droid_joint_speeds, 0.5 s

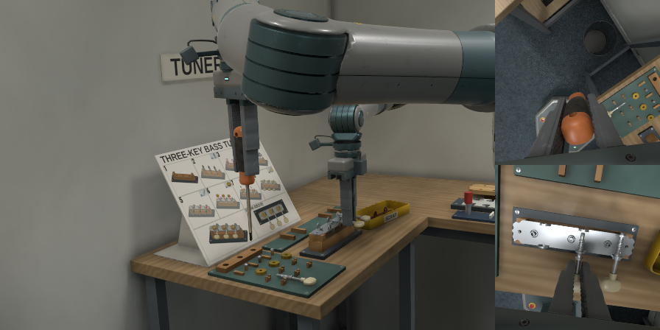R joints 79 35 -97 123 -104 84 -82, 471 -122 67, 0 0 -100, -14 -99 0, 10. L joints 97 63 -79 118 101 -104 110, 502 350 300, -1 0 -100, 80 -59 0, 33. Torso joints 787. Base. Camera 66 1153 475, 47 -86 -19, -88 -46 -6

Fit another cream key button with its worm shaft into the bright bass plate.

[0.02, 0.00, -0.02, -0.03, 0.01, -0.02, -0.02, 1.00, 0.00, 0.00, 0.00, 0.00, 0.00, 0.00, 0.00, 0.82, 0.000, 0.000, 0.000, 0.000]
